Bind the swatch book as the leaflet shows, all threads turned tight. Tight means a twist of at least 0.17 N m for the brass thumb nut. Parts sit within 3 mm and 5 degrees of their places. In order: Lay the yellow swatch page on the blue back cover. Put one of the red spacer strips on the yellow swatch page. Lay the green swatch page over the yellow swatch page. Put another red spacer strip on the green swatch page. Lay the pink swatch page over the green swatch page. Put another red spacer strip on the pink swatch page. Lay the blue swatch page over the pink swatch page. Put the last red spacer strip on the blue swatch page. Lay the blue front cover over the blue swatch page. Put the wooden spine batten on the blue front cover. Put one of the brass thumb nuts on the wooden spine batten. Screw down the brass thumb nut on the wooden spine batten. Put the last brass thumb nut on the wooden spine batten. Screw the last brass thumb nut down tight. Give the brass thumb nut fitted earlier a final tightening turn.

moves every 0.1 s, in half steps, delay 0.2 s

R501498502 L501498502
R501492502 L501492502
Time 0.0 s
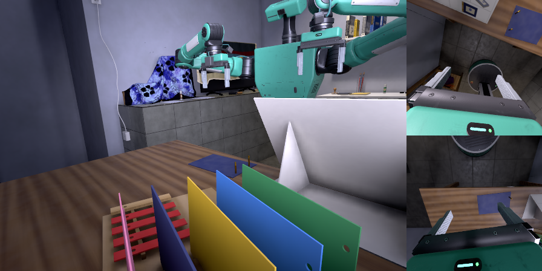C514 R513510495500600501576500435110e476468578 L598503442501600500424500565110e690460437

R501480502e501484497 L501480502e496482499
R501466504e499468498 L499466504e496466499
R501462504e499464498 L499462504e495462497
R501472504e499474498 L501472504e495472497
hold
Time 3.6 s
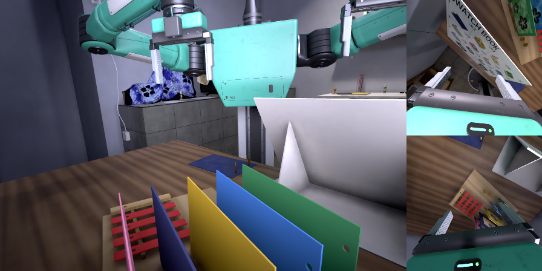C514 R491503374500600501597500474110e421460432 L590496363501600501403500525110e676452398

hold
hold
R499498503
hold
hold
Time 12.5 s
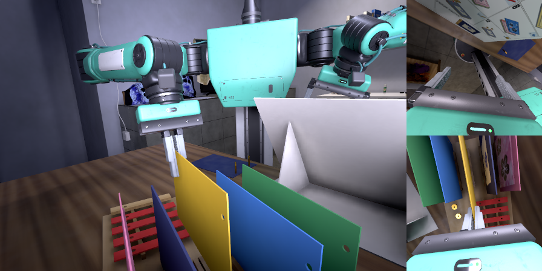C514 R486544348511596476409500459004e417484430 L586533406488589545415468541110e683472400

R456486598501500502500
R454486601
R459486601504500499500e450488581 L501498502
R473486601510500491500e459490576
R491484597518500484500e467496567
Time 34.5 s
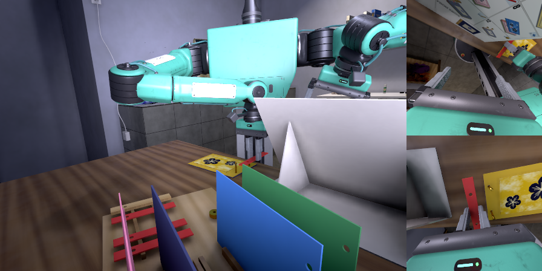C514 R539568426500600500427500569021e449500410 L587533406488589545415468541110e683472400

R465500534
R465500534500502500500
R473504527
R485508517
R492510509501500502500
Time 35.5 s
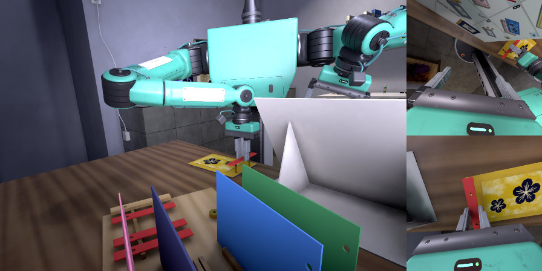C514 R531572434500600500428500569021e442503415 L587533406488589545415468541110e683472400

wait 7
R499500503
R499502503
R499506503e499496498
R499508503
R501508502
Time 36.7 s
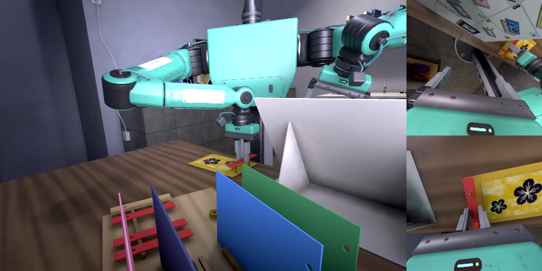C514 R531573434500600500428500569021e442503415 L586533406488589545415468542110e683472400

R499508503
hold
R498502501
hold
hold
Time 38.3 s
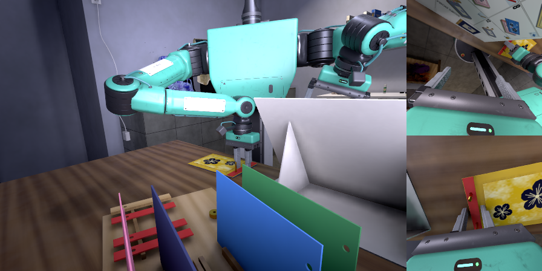C514 R531579434500600500428499569032e442507416 L586533406488589545415468541110e683473400

R489410493502500499500e481436493
R474416471507500496500e452436515
R456432449512502492500e424444539
R446442435516502491500
R444448430515500489500
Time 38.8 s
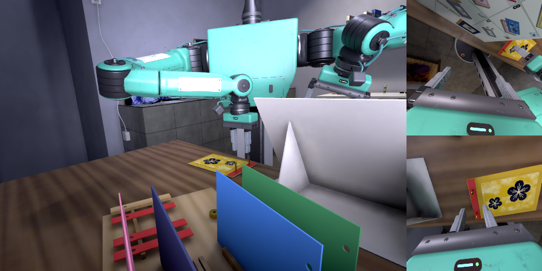C514 R529561431501600502428500569040e437495416 L587533406488588545415468542110e683472400

R449452426513498489500
R452452423510496491500
R458454419505490490500
R463456415499484492500
R470458411496476493500
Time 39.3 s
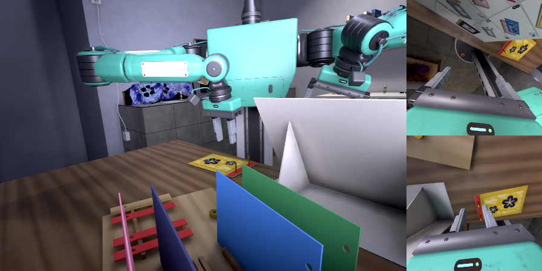C514 R515547412511598515428498569040e420485428 L586533406488589545415468541110e683473400

R481462414490470495500
R491468419487468498500
R500476429485466500500e524478476
R505480436484466501500e527482473
R509484443482468502500
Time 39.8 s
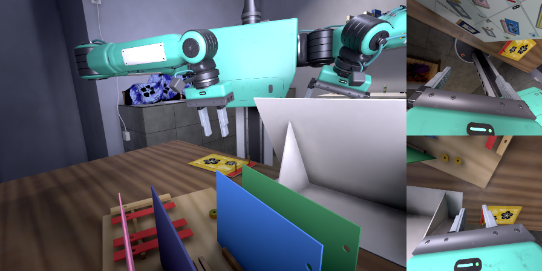C514 R508536386513598512413506548040e422480426 L586533406488589545415468542110e683472400

R511486448482468504500
R511488450482468504500
R515490453482468504500
R515490453482468504500
R515490455482468504500
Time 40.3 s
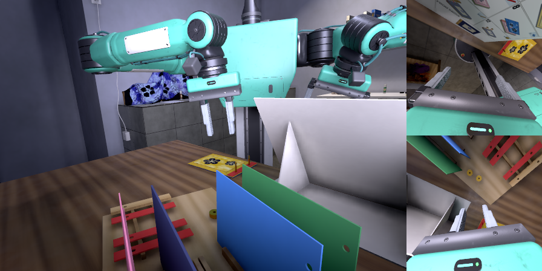C514 R511533371509600501402509518040e429477420 L586533406488589545415468542110e683472400

R518492457482466504500
R518492459481466506500
R518492459481468506500
R519492460483468505500
R519494460485468505500
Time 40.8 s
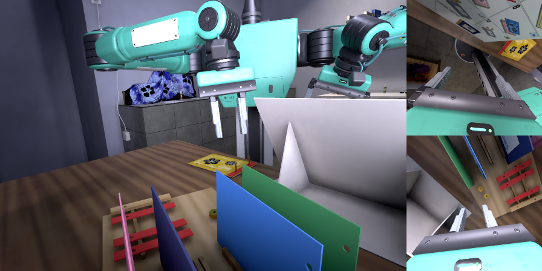C514 R515531360507599489401505489040e434476416 L586533406488589545415468542110e683472400

R517502461485470505500
R516510465485474505500
R511522475490484503500
R507530483494494502500
R501526491498498501500
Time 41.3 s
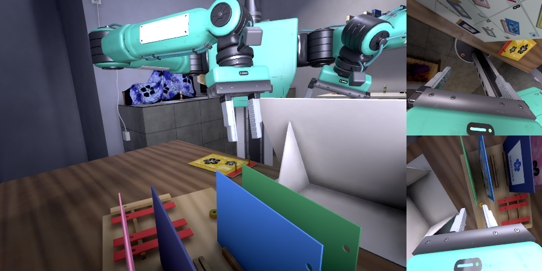C514 R521532348506597476408496460040e440477412 L586533406488589545415468541110e683472400

R501512497
R500504500
hold
hold
hold
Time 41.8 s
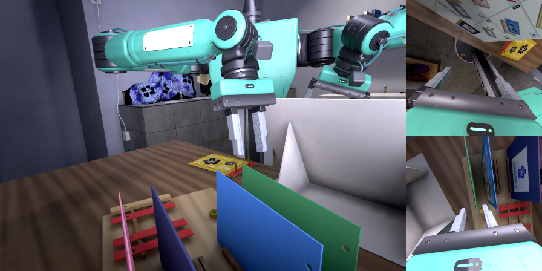C514 R522537345506597475409495459040e441479412 L586533406488589545415468542110e683472400

hold
hold
R497498503
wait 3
R497514499499500498500
R498530492
R496542489501500496500
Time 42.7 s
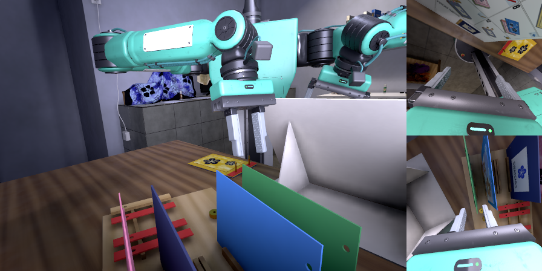C514 R521537345507597475409495459040e441479412 L586533406488589545415468541110e683472400

R498542486
R498542486501500496500
R500538485
R497534490501500497500
R498528492501500497500
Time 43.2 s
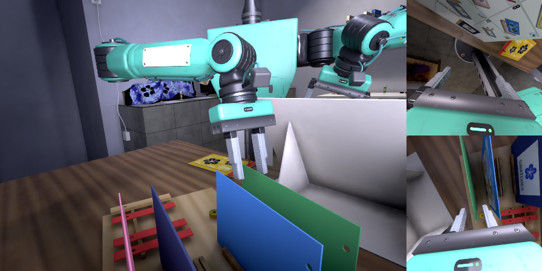C514 R521549342510597476409499459040e443487411 L586533406488589545415468541110e683472400

R499516496
hold
hold
R499496503499500498460
hold
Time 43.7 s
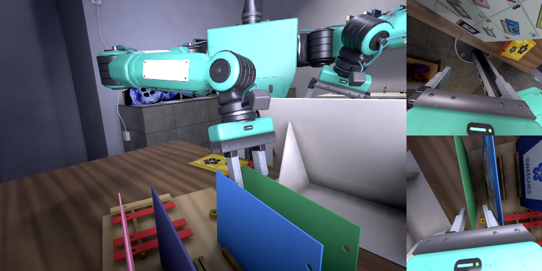C514 R521554340511597477409500459040e443489411 L586533406488589545415468541110e683472400

hold
hold
R499496503
R499486503
R499474503
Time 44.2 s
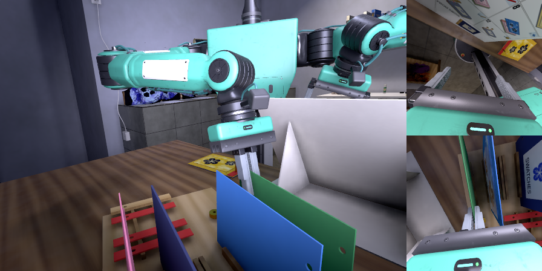C514 R521554340511597476409501459004e443489411 L586533406488589545415468541110e683472400

R499470503
R499476504
R499486503
hold
hold
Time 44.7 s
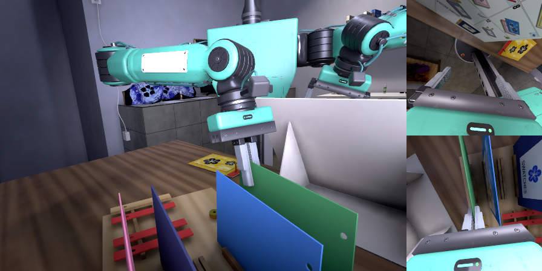C514 R521548340511597477409501459004e443487411 L586533406488589545415468541110e683472400

R499496503498500501500
hold
hold
R487486525e480490510
R475476552e460482521
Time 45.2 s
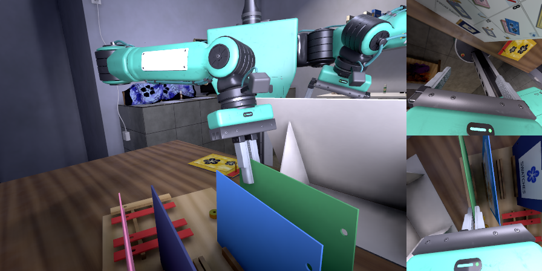C514 R521548340511596476409500459004e443486411 L586533406488589545415468541110e683472400

R463474577e440484536
R458482591e432488545
R453484597
R454486601
R454486601
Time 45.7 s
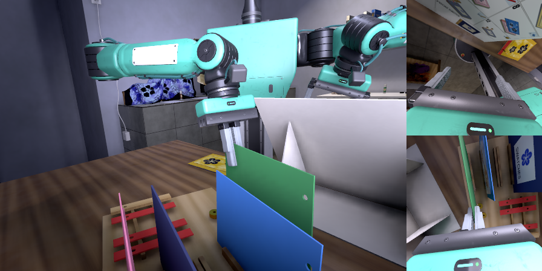C514 R514544354511596475409500459004e431483419 L586532406488589545415468542110e683472400

R454486601
R454486601
R456486600502500499500
R466484597510500493500e448492567
R477482593519500486500
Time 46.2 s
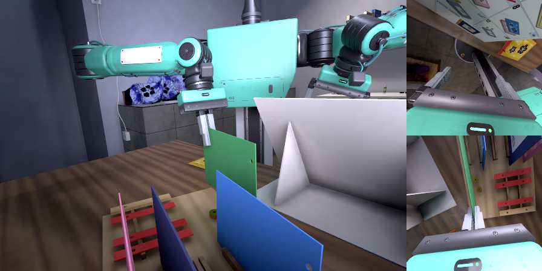C514 R503540380512596476409501459004e413481435 L586533406488588545415468541110e683473400

R493484576523500480500
R505486561526500475500
R509486554529500474500
R509486554529500474500
R506488553527502473500
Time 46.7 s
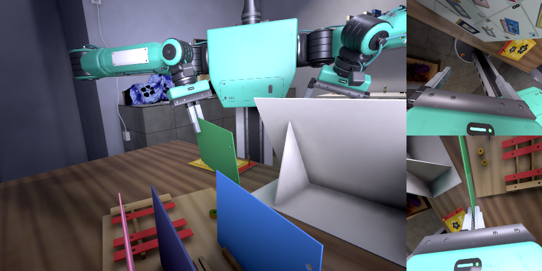C514 R498536402525596491410520461004e402481450 L586532406488589545415468541110e683473400

R505490555525502473500
R503494556525500473500
R502496558527500473500e483514545
R501500556524500471500
R497502558524500471500
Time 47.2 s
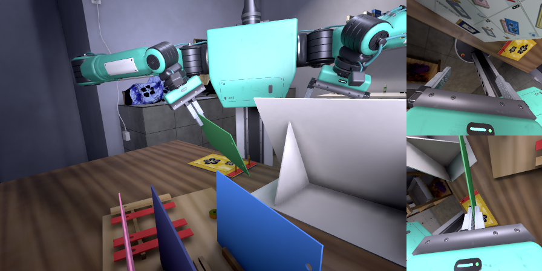C514 R500534417550585516420552471004e396486464 L586532406488589545415468542110e683473400

R496506560524498471500
R494508561524498471500
R492512561524498471500
R488514562523498472500
R486518563522498470500
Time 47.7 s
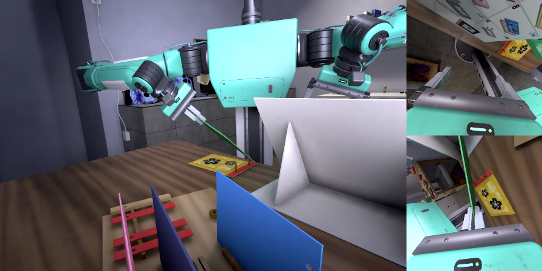C514 R499535433570563533437577486004e393492479 L586532406488589545415468541110e683473400

R485522564522496470500
R483524564524496469500
R483524564523496472500
R481526565523496472500
R480528561521494472500
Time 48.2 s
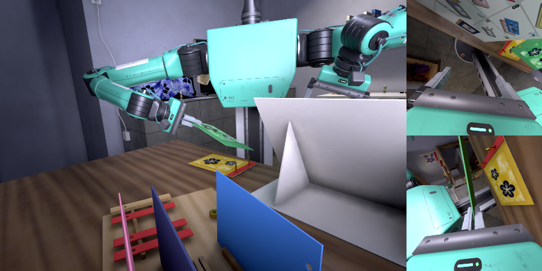C514 R495540448582537544459591501004e391496491 L586532406488589545415468541110e683473400

R483532552517494476500
R487536538514496483500
R493538523507498489500e504516492
R497536511e504514486
R501524504502500499500
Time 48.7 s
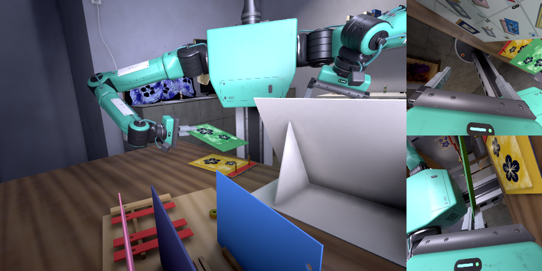C514 R491549462585509551480597517004e392500497 L586532406488589545415468541110e683473400

R501512502
R501504502500500500500
hold
hold
hold
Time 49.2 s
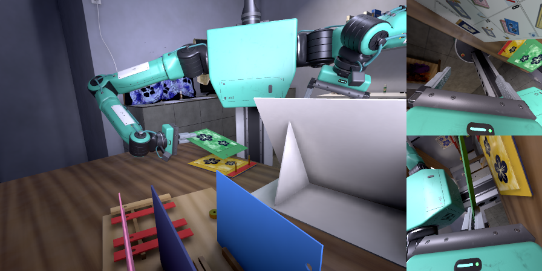C514 R490555463585506552482597518004e392502495 L586532406488589545415468542110e683473400

hold
hold
hold
R504500501
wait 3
R510500493
R521504481
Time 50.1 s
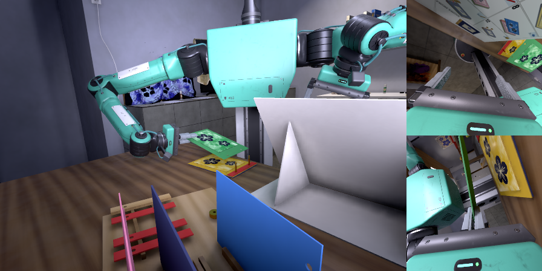C514 R491555463585506552482597518004e392503495 L586532406488589545415468542110e683473400

R526506477
R524508478
R522510483
R517512486500502500500
R509510495
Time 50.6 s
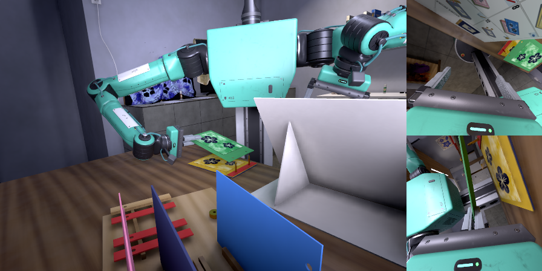C514 R495556459585506552482597518004e394507490 L586533406488589545415468541110e683473400

R502510499
R501510502
R501508502
R501506502
hold
